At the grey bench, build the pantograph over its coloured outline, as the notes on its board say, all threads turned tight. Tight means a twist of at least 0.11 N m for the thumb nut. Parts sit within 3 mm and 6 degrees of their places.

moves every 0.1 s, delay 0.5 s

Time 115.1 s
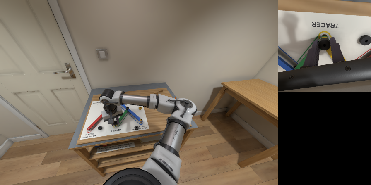C538 R461635337500600501409500458025e550581319

R500500500501560500500
R500500500500561500500e500501500
R500500500500561500500
R500500500501560500500
R500500500501560500500
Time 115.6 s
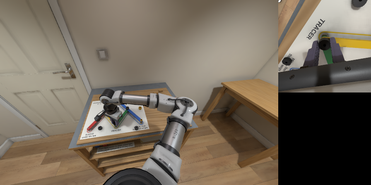C538 R461635337500600501417500555025e550579319

R500500500500561500500
R500500500500561500500
R500500500501560500500
R500500500501560500500
R500500500500560500500e499497500
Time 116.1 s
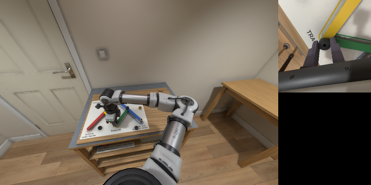C538 R461634337500600501511499599025e550577319

R500500500500561500500
R500500500500561500500
R501500500501560499500
R500500500500560499500e500494500
R500500500500560500500
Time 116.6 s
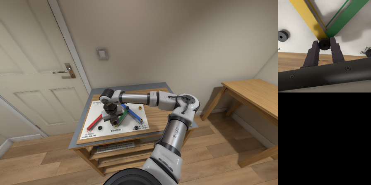C538 R461634337500600501594500535025e550574319

R500500500500559500500
R500500500500541500500
R500500500500518500500
hold
hold
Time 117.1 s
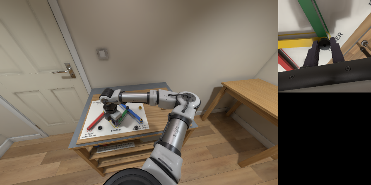C538 R461634337500600501574501432025e550571319

R500500500500500500510
R500500500500500500508
hold
hold
R500500500500498500500
R500500500500480500500e499506501
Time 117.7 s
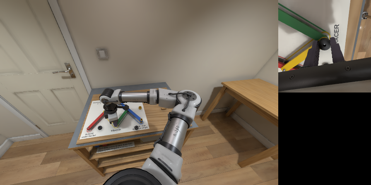C538 R461634337500600501534501406025e549569319

R500500500500457500500
R500500500500443500500
R500500500500440500500
R500500500500440500500
R500500500500440500500e499508501
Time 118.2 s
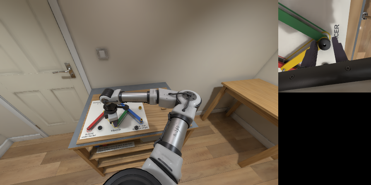C538 R461634337500600501538501407033e549569319

R500500500500440500500
R500500500500439500500
R500500500500439500500
R500500500500440500500
R500500500500440500500e498507501
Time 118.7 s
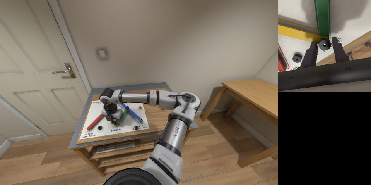C538 R461634337500600501599500484033e550572319

R500500500500440499500
R500500500500440499500
R500500500500439500500
R500500500499439500500
R500500500499440500500e501506500
